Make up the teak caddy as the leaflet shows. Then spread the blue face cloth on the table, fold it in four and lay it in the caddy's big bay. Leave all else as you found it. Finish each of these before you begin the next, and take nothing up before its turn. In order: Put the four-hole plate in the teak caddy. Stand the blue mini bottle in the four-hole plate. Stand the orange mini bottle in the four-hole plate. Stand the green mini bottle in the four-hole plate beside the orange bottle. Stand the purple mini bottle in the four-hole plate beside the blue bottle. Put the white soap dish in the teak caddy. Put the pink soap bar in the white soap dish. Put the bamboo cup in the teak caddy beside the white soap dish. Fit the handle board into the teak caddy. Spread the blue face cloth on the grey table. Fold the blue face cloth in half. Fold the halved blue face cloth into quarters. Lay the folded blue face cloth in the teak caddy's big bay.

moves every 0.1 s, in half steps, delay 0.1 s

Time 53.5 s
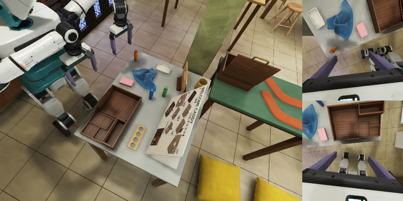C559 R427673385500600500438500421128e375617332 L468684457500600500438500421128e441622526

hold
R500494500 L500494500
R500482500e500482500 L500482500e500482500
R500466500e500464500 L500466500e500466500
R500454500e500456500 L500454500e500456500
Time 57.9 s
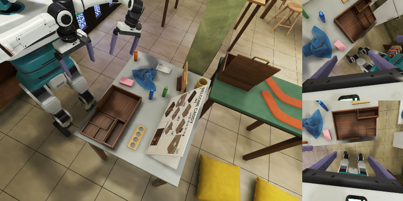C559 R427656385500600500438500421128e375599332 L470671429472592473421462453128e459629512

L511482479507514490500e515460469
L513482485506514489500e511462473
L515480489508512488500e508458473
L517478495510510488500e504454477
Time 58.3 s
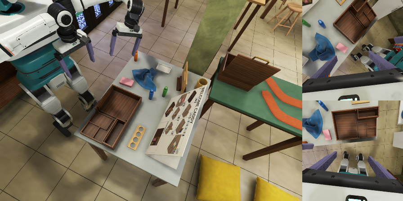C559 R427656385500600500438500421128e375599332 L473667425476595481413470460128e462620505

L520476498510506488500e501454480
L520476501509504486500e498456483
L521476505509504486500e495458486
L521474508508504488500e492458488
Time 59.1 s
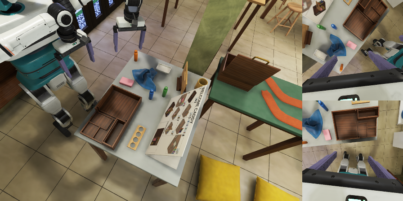C559 R427656385500600500438500421128e375599332 L482657427494600496407492463128e459602499

L514482509504500493500e490478498
L511484509504500493500e492482500
L510488507503498494500e493486498
L505492506e496490498
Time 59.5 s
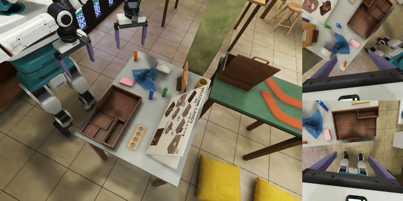C559 R427656385500600500438500421128e375599332 L485653429499600499407499463128e457598498

L503496503501500499500
hold
hold
B499500502
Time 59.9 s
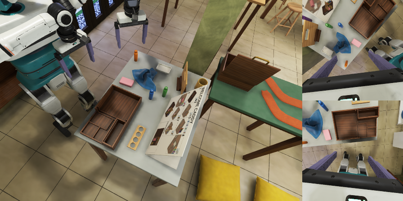C559 R427656385500600500438500421128e375599332 L485652430500600500407500463128e457597498

B496500510
B490500523
B484499537
R498498504 L497498506 B478499550
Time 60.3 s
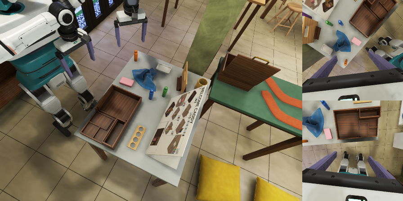C559 R427656390500600500442500418128e378599336 L483652438500600500409500458128e449597508

L498498504 B474499560
R500500503 B471499566
R500500503 L500500503 B470498570
B470498571
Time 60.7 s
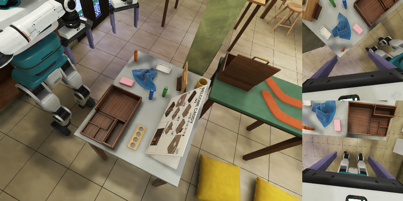C559 R423656413500600500459500409128e386599352 L469652471500600500419500442128e421597534

B471498569
B473498563
B476498555
B481499545
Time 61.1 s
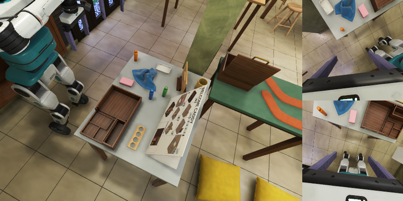C559 R414656436500600500478500402128e390599367 L447652502500600500432500426128e389597553

L502500496 B487500532
R503500497 B493500517
B500500507
L504500496 B510500509
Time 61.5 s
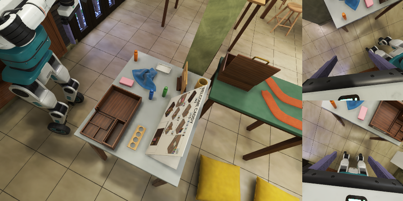C559 R410656445500600500486500401128e391599373 L437652513500600500439500421128e378597558

R501502499 B521500519
L503504503 B532501530
B542502540
B550502549
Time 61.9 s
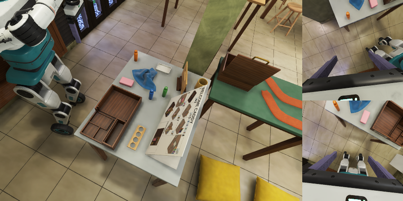C559 R420656450501600500493500400128e410599378 L442652520500600500444500417128e382597562

L501500501 B556503555
R501500501 B561503559
B564504562
R500500503 B564504563
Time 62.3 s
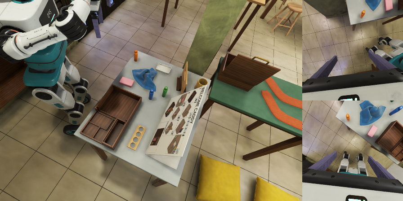C559 R443656466500600500511500401128e447599395 L453652539500600500460500409128e386597570

B562504561
B558503557
B552502551
B544502543
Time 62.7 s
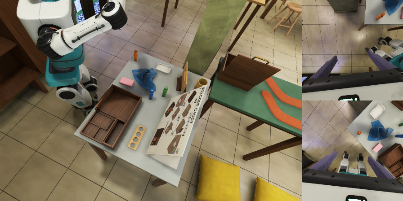C559 R464656488500600500529500404128e480599417 L460652561500600500477500403128e388597579

R499500499 B536502535
B526501525
L499500499 B514500514
R499498496 L500498497 B504500503
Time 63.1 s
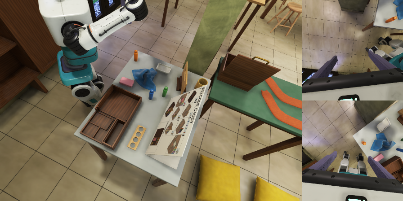C559 R473656501500600500537500407128e492599428 L463652573500600500486500401128e389597583

B500500492
B499500481
B500500470
L503500497 B500500459
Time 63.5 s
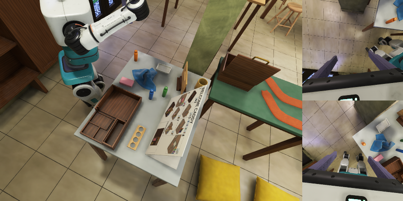C559 R475656498500600500535500406128e492599424 L467652571500600500483500401128e396597583

R501500499 L503500497 B501500450
R500500497 B501500443
L501500499 B500500436
B500500430
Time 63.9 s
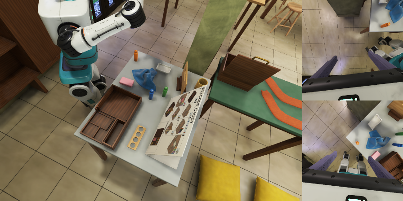C559 R481656484500600500519500402128e486599407 L486652557500600500467500405128e419597580

B500500426
R501500499 B500500424
B500500423
L500500500 B500500424
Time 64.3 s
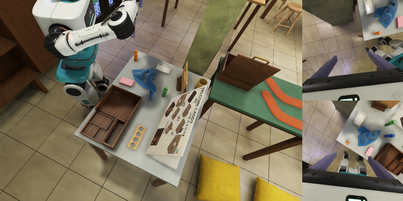C559 R486656463500600500496500400128e472599387 L507652533500600500447500416128e448597571

B500500427
B500500431
B500500437
B500500444
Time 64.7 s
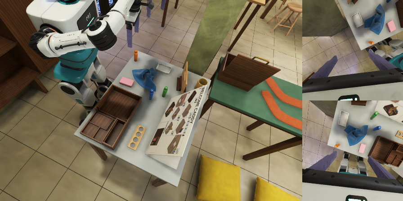C559 R486656442500600500474500403128e456599371 L522652506500600500429500429128e472597556

R499500501 B500500452
B500500461
L500500503 B500500471
B500500482
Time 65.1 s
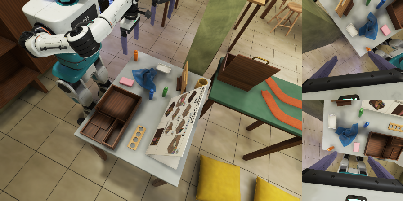C559 R484656430500600500462500408128e447599365 L528652489500600500421500439128e483597547

R500500503 L498500504
hold
hold
hold
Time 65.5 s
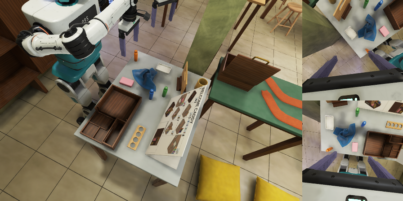C559 R483656428500600500459500409128e445599364 L529652485500600500419500442128e485597545

R501500499
hold
hold
R502510482500508500469
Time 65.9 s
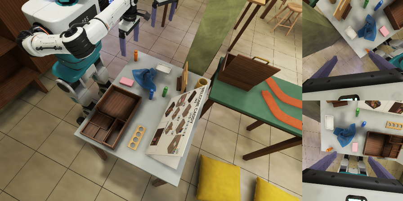C559 R483656428500600500459500409128e445599364 L529652485500600500419500442128e485597545

R507522458500520500500
R511534432500536500500
R514544413500552500500
R515548401500566500500
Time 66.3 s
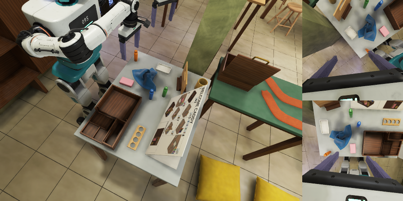C559 R485662417500600500441500419097e441603354 L529652485500600500419500442128e485597545

R516550400500574500500
R516548406500576500500
R514546413500576500500e469512458
R513542417499576501500
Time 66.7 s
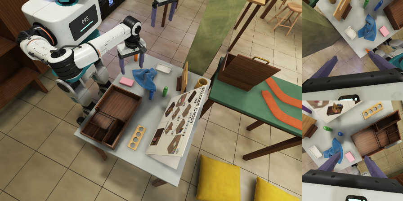C559 R488673395500600501407500464097e433607342 L529652485500600500419500442128e485597545

R513538420497576500500
R513540423499576499500
R513540423500576500500
R513538423500576500500
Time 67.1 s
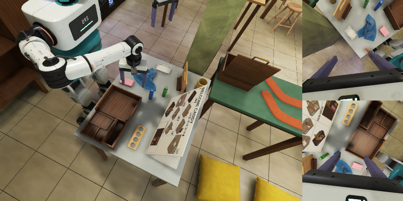C559 R491682378500600500402500522097e428611335 L529652485500600500419500442128e485597545

R513538423499576499500
R511540424499576499500
R513538423500576500500e489512488
R513540420500576500500
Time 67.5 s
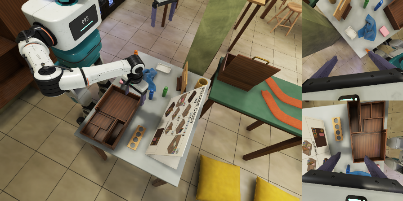C559 R494691360500600500431500573097e425615331 L529652485500600500419500442128e485597545

R514542418497576500500
R513544414497576500500
R515546410499576499500
R515556410499574499500
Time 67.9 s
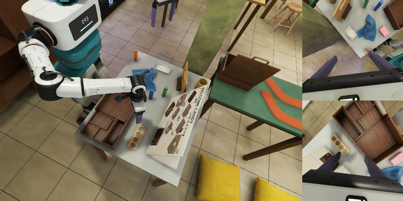C559 R497700342499600500483500599097e424620330 L529652485500600500419500442128e485597545

R514566416500570500500
R511574438499558499500
R507574463499542499500
R503558486499524499500
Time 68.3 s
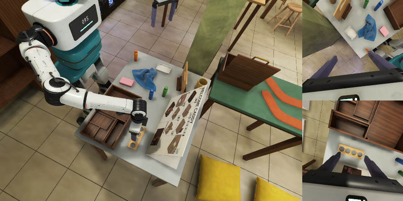C559 R499713326499600501529500596097e427628331 L529652485500600500419500442128e485597545

R503540497499512499500
R501520499
hold
R501500501500500500500
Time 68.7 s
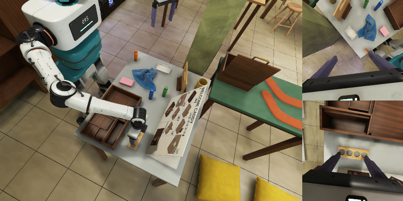C559 R500723324500600500540500591097e428633332 L529652485500600500419500442128e485597545

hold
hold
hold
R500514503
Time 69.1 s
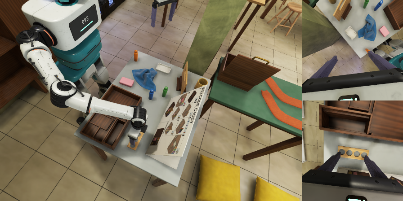C559 R500723324500600500541500591097e429633332 L529652485500600500419500442128e485597545

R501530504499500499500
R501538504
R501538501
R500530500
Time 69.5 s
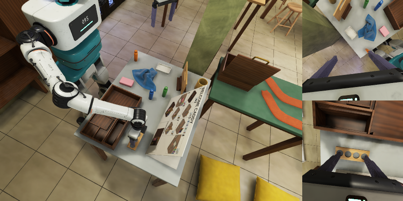C559 R500729325500600500541500591097e429636333 L529652485500600500419500442128e485597545

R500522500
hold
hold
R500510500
